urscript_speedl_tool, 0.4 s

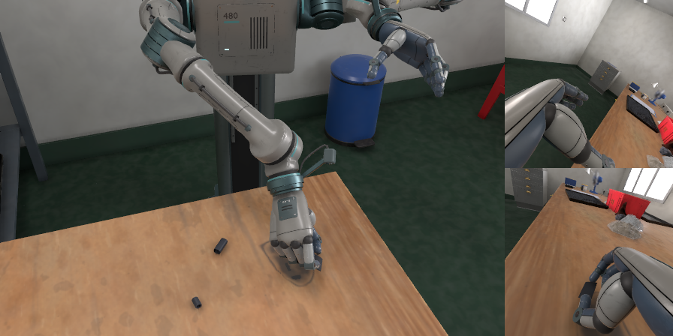R 112 713 600, 39 91 -17, -16 -12 -98, 7, tips 18 27 105, 18 66 105, 7 33 78, -8 30 70, -18 30 63. L 263 445 786, -32 33 -89, -93 4 35, 93, tips 15 10 122, 21 -103 119, 4 -105 123, -13 -106 119, -28 -102 98. Camera 746, 0 64 77, 100 0 0

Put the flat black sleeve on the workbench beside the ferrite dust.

speedl(in_tool([0.073, -0.046, 0.093, 0.10, 0.03, -0.35]), a=5) # right
rq_move(245) # right
set_thumb([0.000, 0.000, 0.000]) # right
set_index([0.001, -0.003, -0.001]) # right
set_middle([0.000, 0.000, 0.000]) # right
set_ring([0.000, 0.001, -0.003]) # right
set_little([0.000, 0.000, 0.000]) # right
speedl(in_tool([0.000, 0.000, 0.000, 0.00, 0.00, 0.00]), a=5) # left
rq_move(0) # left
set_thumb([0.000, 0.000, 0.000]) # left
set_index([0.000, 0.000, 0.000]) # left
set_middle([0.000, 0.000, 0.000]) # left
set_ring([0.000, 0.000, 0.000]) # left
set_little([0.000, 0.000, 0.000]) # left
